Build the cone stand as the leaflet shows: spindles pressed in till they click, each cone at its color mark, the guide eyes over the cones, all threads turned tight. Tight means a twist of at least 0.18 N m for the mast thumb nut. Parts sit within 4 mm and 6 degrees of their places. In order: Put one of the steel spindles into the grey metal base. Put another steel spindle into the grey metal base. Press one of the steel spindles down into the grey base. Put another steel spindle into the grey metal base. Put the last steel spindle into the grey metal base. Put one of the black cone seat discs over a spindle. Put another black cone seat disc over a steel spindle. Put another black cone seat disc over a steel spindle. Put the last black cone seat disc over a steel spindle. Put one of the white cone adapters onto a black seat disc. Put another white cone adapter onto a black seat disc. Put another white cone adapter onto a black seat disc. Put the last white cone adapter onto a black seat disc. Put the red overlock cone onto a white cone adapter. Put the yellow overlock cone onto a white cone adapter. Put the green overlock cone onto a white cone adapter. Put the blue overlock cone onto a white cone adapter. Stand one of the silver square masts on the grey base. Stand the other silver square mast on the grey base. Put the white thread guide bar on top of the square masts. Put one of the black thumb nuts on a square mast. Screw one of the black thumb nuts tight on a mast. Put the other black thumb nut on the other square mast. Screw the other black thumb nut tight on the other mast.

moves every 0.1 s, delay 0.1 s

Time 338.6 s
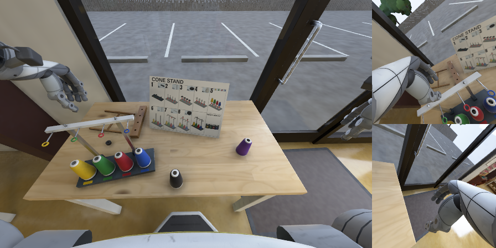C548 R627569306500600500576500565060t512512634i526589636m507589635r489543571e651522214 L423555320500600503518503402030t515473634i525426636m507426635r489426631e356506243

R500479499e500478501 L499479499e500478501
R500481499e500478501 L500482499e500478501
R499488498e500483501 L500489499e500483501
hold
hold
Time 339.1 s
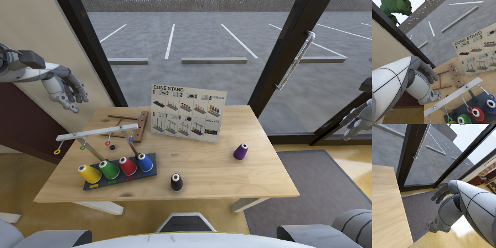C548 R627571306500600499576500565060t512512634i526589636m507589635r489543571e651522214 L423556321500600503518503402030t515473634i525426636m507426635r489426631e356507243

hold
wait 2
R500499499 Li500499500
Lt499507502i500490502m500495501r500504498
Lt496520502i500480502m500483502r499519486
Lt495529500i500469500m500472501r500532463
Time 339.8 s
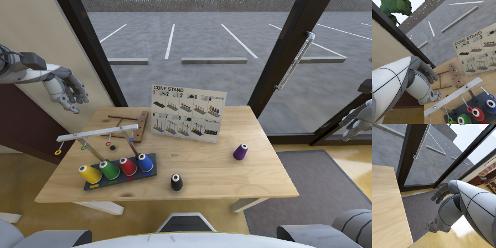C548 R627571306500600500576500565060t512512634i526589636m507589635r489543571e651522214 L423557321500600503518503402031t515473634i525425636m507426635r489426631e356507243

Lt496528498i500472498m500471500r501526452
Lt497519497m500478498r501510459
Lr501498479
Lr500498491
hold
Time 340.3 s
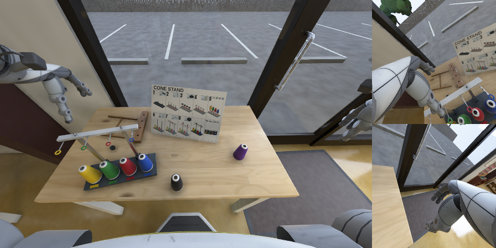C548 R627571306500600500576500565060t512512634i526589636m507589635r489543571e651522214 L423557321500600503518503402103t509509633i525389635m507389636r489457575e356507243

L497504500500496500500t501496501i500501500m500503500
L492514505500490500500t501493501i500505500m500507500r500500499
L486526510500484500500t502490501i500507500m500509500
L482535514500478500500t502490500i501505499m500510500
L479540517500474501500t502491500m500510500
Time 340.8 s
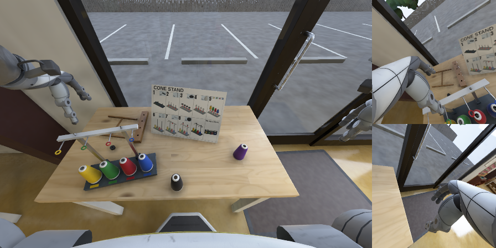C548 R627571306500600500576500565060t512512634i526589636m507589635r489543571e651522214 L420563323500600502531502405091t510503634i525396637m507394635r489457571e357505246

L478542517500472501500t501491500i500504499m500511500
L478543517501472501500t502491500i500507500m500511500e516488542
L478542517501473501500t502490500i500510500m500511500
L478542517501473500500t501491500i500510500m500511500
L478543516500472500500t501491500i500510500m500511500
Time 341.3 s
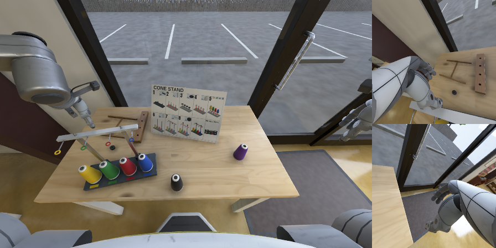C548 R627571306500600500576500565060t512512634i526589636m507589635r489543571e651522214 L408586333499600501573502432063t512488634i526406636m507411635r489456571e364500266

L479544515500472500500t501491500i500510500m500505500
L483546513500473501500t501492500i500510500m500505500e520516547
L487547510501473501500t500497500i500506500m500504500e520520545
L491548507501473500500t500501500m500501500e518527541
L494550503500473500500t500496499i500504499m500503499r500500499e516532537
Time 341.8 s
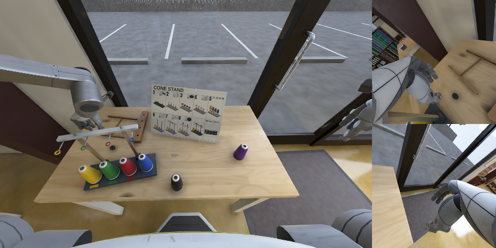C548 R627571306500600500576500565060t512512634i526589636m507589635r489543571e651522214 L399608340498600500596502473038t514476634i526421636m507422636r489456571e374508290

L496550501500473500500t500499500i500503500m500501500r501500500e515537533
L498546500501476500500t500498500i500502500r501500500e513536527
L499538499501480499500r500500501e510530519
L500528499501485499500
L500519499500492500500
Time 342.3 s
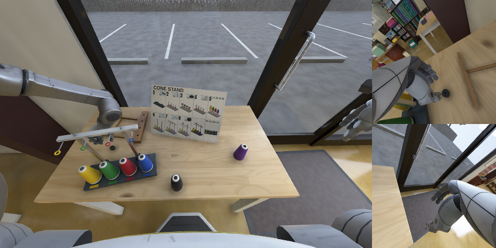C548 R627571306500600500576500565060t512512634i526589636m507589635r489543571e651522213 L397635342498600500598502521034t514475634i526425636m507424635r490456571e382526306

L500510499500497500500
L499504498
hold
hold
hold
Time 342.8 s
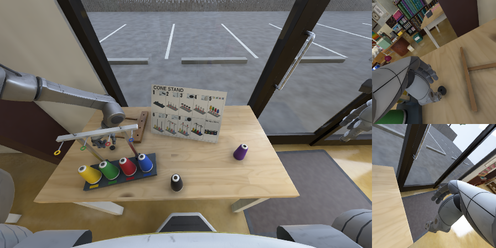C548 R627571306500600500576500565060t512512634i526589636m507589635r489543571e651522213 L397643342499600500595501532033t514474634i526425636m507424635r489456572e383530308

L500504500
L501510500
L500515500500500499500
L500517499
L500514498
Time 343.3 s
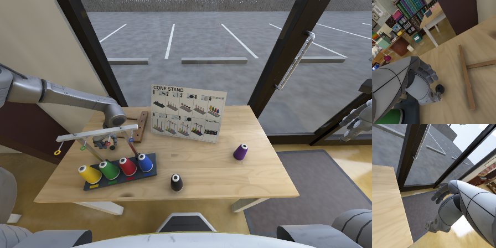C548 R627571306500600500576500565060t512512634i526589636m507589635r489543571e651522213 L397647342499600500595501532033t514474634i526425636m507424635r489456572e384533309

L500510499
L500506499
L499503499
L499501499
hold
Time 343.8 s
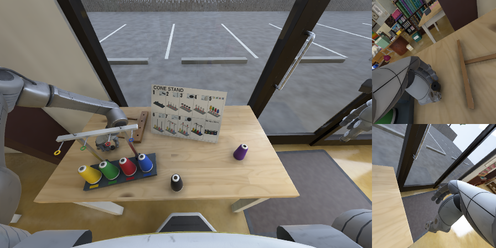C548 R627571306500600500576500565060t512512634i526589636m507589635r489543571e651522213 L397652342499600500595501532033t514474634i526425636m507424635r489456572e385537310

hold
Lt500498500i500503500m500502500
Lt501495500i500506500m500505500
Li500506500m500505500
Lt501495500i500506500m500505500
Lt501496500i500506500m500505500
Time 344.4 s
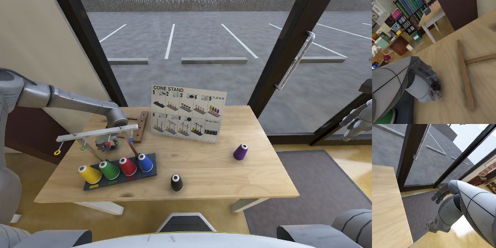C548 R627571306500600500576500565060t512512634i526589636m507589635r489543571e651522213 L397652342499600500595501532024t515470634i526430636m507429636r489456572e385537310

Lt500501500i500507500m500506500
Lt500496499i499503499m500502499r500500499
Lt501489497i499503498m500503498r500500497
Lt502482495i499504497m500504497
Lt501484496i499506498r500500497
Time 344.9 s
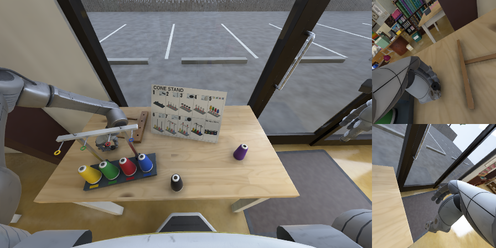C548 R627571306500600500576500565060t512512634i526589636m507589635r489543571e651522213 L397652342500600500595501532020t515469634i526433636m507432635r489456570e384537310

Lt501486496i499508498m500507497r500500497
Lt501487496r500500497
Lt501487497r500500497
Lt501486497r500499497
Lt501486497r500499497
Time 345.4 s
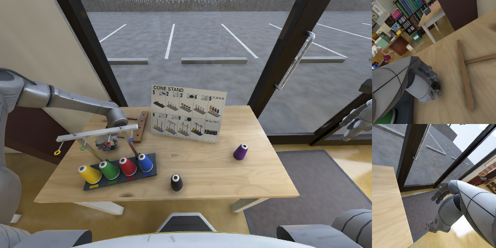C548 R627571306500600500576500565060t512512634i526589636m507589635r489543571e651522213 L397652342499600500595501532019t516468634i526434636m507431635r489456566e384537310

Lt501486496r500499497
Lt501486496r500499497
L500498499500499500500t501486496
L500491499500497500500t501486496r500499499
L499482499501495500500t501486496r500499499
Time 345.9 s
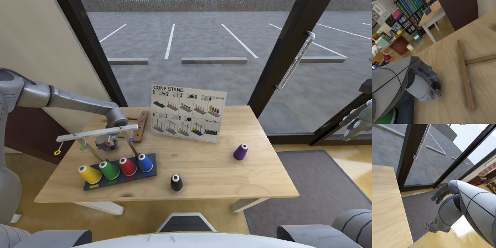C548 R627571306500600500576500565060t512512634i526589636m507589635r489543571e651522213 L397651342499600499594501533019t515468634i526434636m507431635r489455561e385537310

L499471499501488500500t501486496
L500463499500481500500t501486496
L499456499499476499500t501486496
L499452499499473499500t501486496
L500449500500471500500t501486496m499507498e495479490
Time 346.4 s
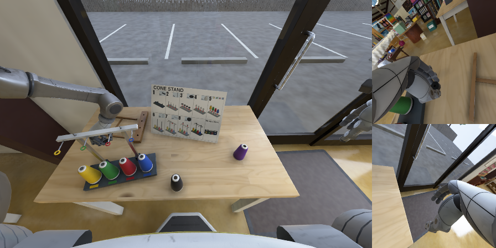C548 R627571306500600500576500565060t512512634i526589636m507589635r489543571e651522213 L397633342500600500579500561019t515468634i526434636m507431635r489454560e381529306

L499448499500471500500t501486496e496479490
L499448499499471499500t501486496
L500448497499470499500t501486496
L500448492500470500500t501486496
L501449487500471500500t501486496
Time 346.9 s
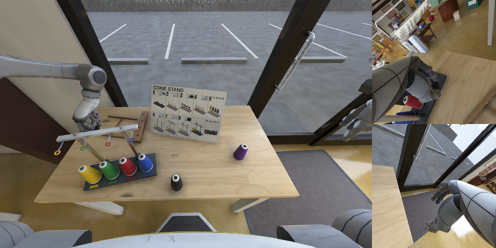C548 R627571306500600500576500565060t512512634i526589636m507589635r489543571e651522213 L397608341500600500541500591019t515468634i526434636m507431635r489454560e376518298

L503453479499471499500t501486496
L505457472499471499500t501486496e484485469
L506461466499471500500t501486496
L506465463499471500500t501486496
L506473463499473499500t501486496
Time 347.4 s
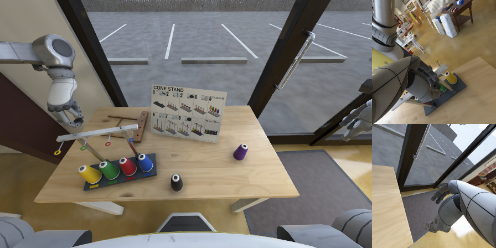C548 R627571306500600500576500565060t512512634i526589636m507589635r489543571e651522213 L400581327499600501482499598019t515468634i526434636m507432635r489454560e368510282

L506482465499476499500t501486496
L504497477499482499500t501486496
L502511489499487499500t501486496
L501514496499493499500t501486496
L500509499t501486496
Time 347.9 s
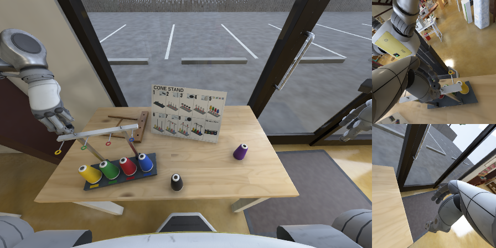C548 R627571306500600500576500565060t512512634i526589636m507589635r489543571e652522214 L402578316500600500450500586019t515468634i526434636m507432635r489454560e360511266

L499504499t501486496
Lt501486496
L500499498t501486496
Lt501486496
Lt501486496
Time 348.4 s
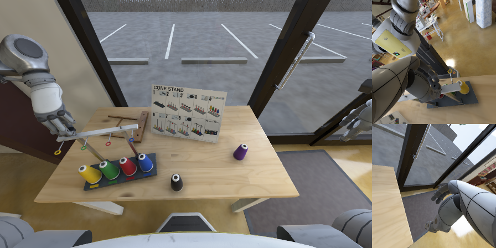C548 R627571306500600500576500565060t512512634i526589636m507589635r489543571e651522214 L402580315500600500449500586019t515468634i526434636m507432635r489454560e359511265

L500500499t501486496
L500501499t501486496
L499501499t501486496
L499501499t501486496
L500503499t501486496
L500504499t501486496
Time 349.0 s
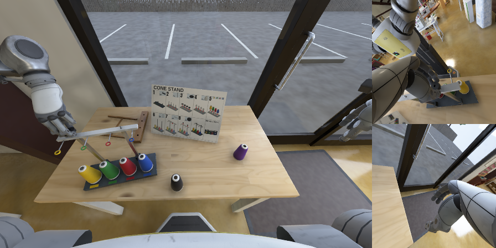C548 R627571306500600500576500565060t512512634i526589636m507589635r489543571e651522214 L402581316500600500449500586019t515468634i526434636m507432635r489454560e359512265

L500504499t501486496
L500503499t501486496
L500503498t501486496
L500503498t501486496
L500502499t501486496
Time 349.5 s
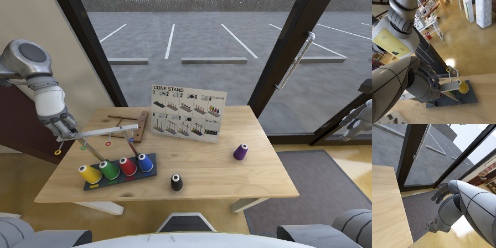C548 R627571306500600500576500565060t512512634i526589636m507589635r489543571e651522214 L402583316500600500449500586019t515468634i526434636m507431635r489454560e359512266

Lt501486496
Lt501486496
Lt501486496
Lt501486496
Lt501486496
Lt501486496
L500500499501504500500t501486496
L501500499501508500500t501486496
L501500498500512500500t501486496e506495510
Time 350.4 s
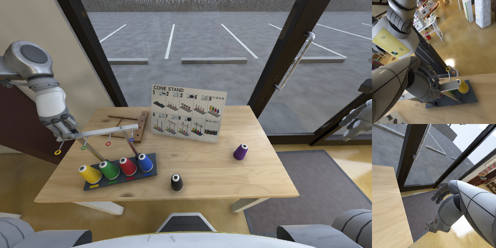C548 R627571306500600500576500565060t512512634i526589636m507589635r489543571e652522214 L402584316500600500451500587019t516468634i526434636m507432635r489454560e359512266

L501500498500517501500t501486496
L501500499500529501500t501486496
L501500499500542500500t501486496
L501500499500548500500t501486496
L501500499500549501500t501486496e512491517
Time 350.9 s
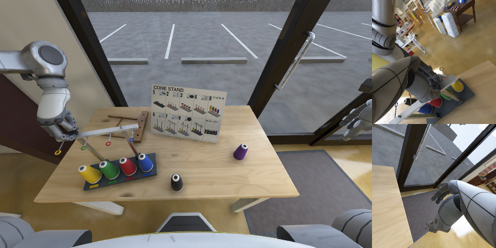C548 R627571306500600500576500565060t512512634i526589636m507589635r489543571e652522214 L402584315501600501496499600019t515468634i526434636m507432635r489454560e363510273

L500500499500549501500t501486496
L500500499500549501500t501486496
L500500498500550501500t501486496e504492500
L500500499500550501500t501486496
L499500499500549501500t501486496
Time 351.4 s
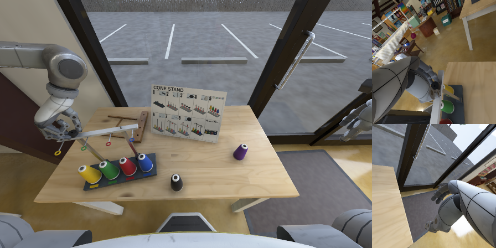C548 R627571306500600499576500565060t512512634i526589636m507589635r489543571e651522214 L402584315501600500577499563019t515468634i526434636m507432635r489454560e366506276

L499500498501549501500t501486496
L499500498501549500500t501486496e488499470
L500500498500549500500t501486496
L500500498500549500500t501486496
L499500498501549500500t501486496
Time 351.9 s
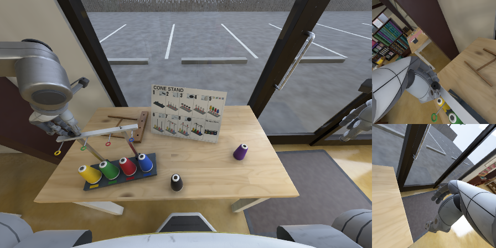C548 R627571306500600500576500565060t512512634i526589636m507589635r489543571e651522214 L402584316500600500599500485019t515468634i526434636m507432635r489454560e361505263

L499500498501549500500t501486496
L499500498501549499500t501486496
L499500499501550499500t501486496
L499500499501548499500t501486496e496529442
L499500499501538499500t500486496
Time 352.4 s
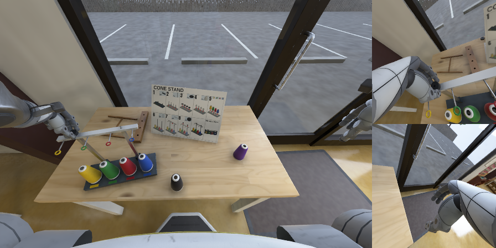C548 R627571306500600500576500565060t512512634i526589636m507589635r489543571e651522214 L402584316499600499539499408019t515468634i526434636m507432635r489454560e352518231

L499500500502527499500t500486496
L499500499502514498500t500486496
Lt500486496
Lt500486496
L500500499500500500500t500486496
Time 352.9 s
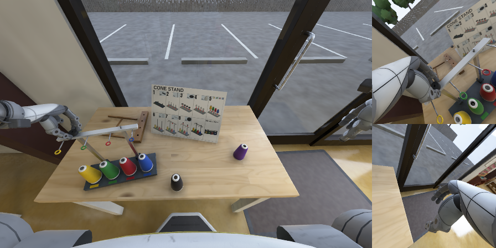C548 R627571306500600499576500565060t512512634i526589636m507589635r489543571e652522215 L402584316500600501498501400019t515468634i526434636m507432635r489454560e352524219

Lt500486496
Lt500489497i499505498m500505498
L500499499500497500500t500496499i500502499m500502499
L500499499500494500500t500501500i500499500m500499500
L500499499500490500500
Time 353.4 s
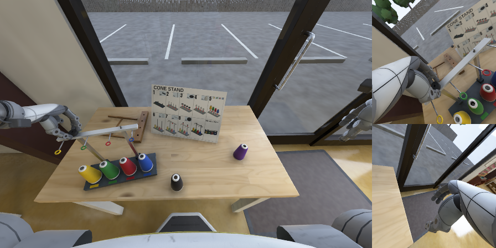C548 R627571306500600500576500565060t512512634i526589636m507589635r489543571e652522214 L402584316500600500500500400020t515468634i526433635m507431635r489454560e352524219

L500499498500483500500i500499500m500499500
L500499499500468500500t500501500i500499500m500499500
L501499499499454500500t500503500i500497500m500497500
L501498500500447500500t499505500i500496500m500496500
L501498501500446501500t500503500i500496500m500497500r500500501e515467576
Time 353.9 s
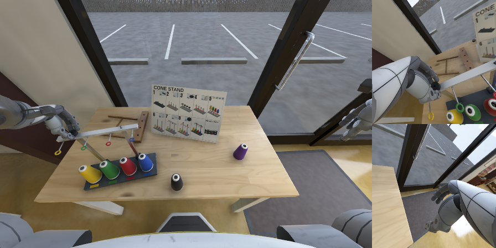C548 R627571306500600500576500565060t512512634i526589636m507589635r489543571e652522215 L402584316501600500537500407023t515470634i526432636m507429636r489454560e353518232

L500499500499446501500t500500499i500496500r500502505
L500498499499445502500t500499500r500503507
L500499499499446501500t500499500r500503507e525485559
L500500499499446501500i499500500r500501506
L499500498499446501500
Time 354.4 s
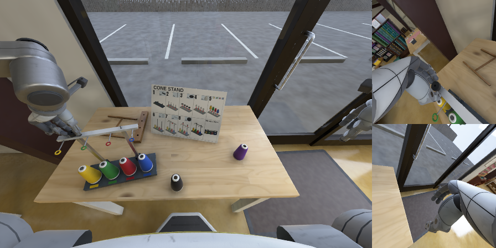C548 R627571306500600500576500565060t512512634i526589636m507589635r489543571e651522214 L402584315501600501599499483031t515473634i526426635m507426636r489456566e362505266

L499500499499446500500
L500500499499446499500r500500501e506504516
L500500499499446499500
L500499499499446499500
L499500499500446499500
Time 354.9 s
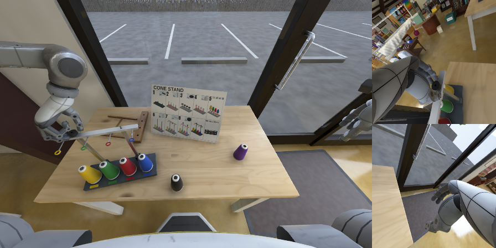C548 R627571306500600500576500565060t512512634i526589636m507589635r489543571e651522214 L402584315500600501566499575030t515473634i525426635m507426636r489457571e366507277

L499500499500446499500e490507486
L499500499500445499500
L499499499500445499500
L499499499501446498500
L499499499501446498500
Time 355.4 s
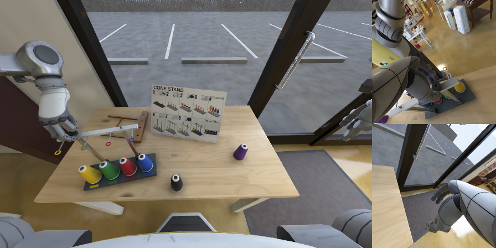C548 R627571306500600500576500565060t512512634i526589636m507589635r489543571e651522214 L402584315499600500471500596030t515473634i525426635m507426636r489457571e360511269

L499499498501446499500
L500499499501446499500
L500499499501445499500
L500499499501445499500
L500499499502446499500
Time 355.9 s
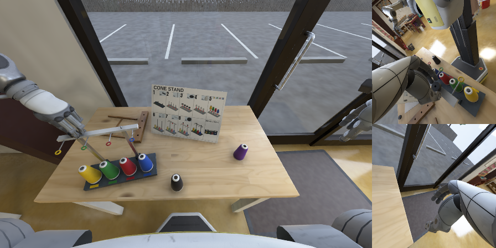C548 R627571306500600500576500565060t512512634i526589636m507589635r489543571e652522214 L402584315499600499401499515030t515473634i525426635m507426636r489457571e353516245

L500499499502446499500e498514448
L500498499502448499500
L500497500502458499500
L500498499502471499500
L501499500502486499500
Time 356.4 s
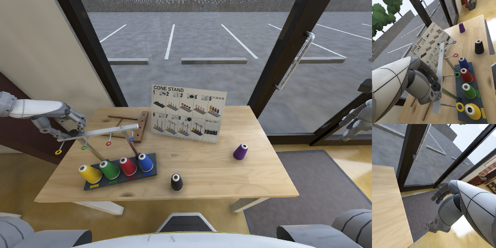C548 R627571306500600500576500565060t512512634i526589636m507589635r489543571e652522215 L402584316499600499430499429030t515473634i525426635m507426636r489457571e353522222

hold
L499499499
L499499499500500500500
hold
hold
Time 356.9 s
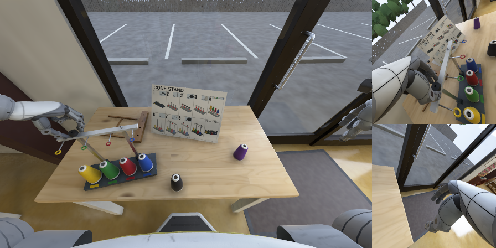C548 R627571306500600500576500565060t512512634i526589636m507589635r489543571e652522214 L402584316500600500439500421030t515473634i525426635m507426636r489457571e353522219

Lt500498500i500502500m500503500
Lt501495500i500505500m500506500
L500499498
L500499498500501500500t501496500i500505500m500506500
Lt500501500i500505500m500501499
L500499499500502500500i500506500
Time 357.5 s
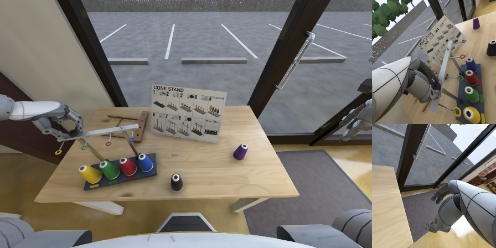C548 R627571306500600500576500565060t512512634i526589636m507589635r489543571e652522214 L402584316500600500438500421022t515470635i525431636m507431636r489457571e353522219

L500500499500505500500t501494499i500501500m500503499
L500500499500507500500t501487497i500502498m500506498r500499498
L500499499500510500500t501488498i500501499m500505499r500500497
L501499499500517500500t501489497i499504498m500506498r500500497
L501500499500531500500t501489497r500500497
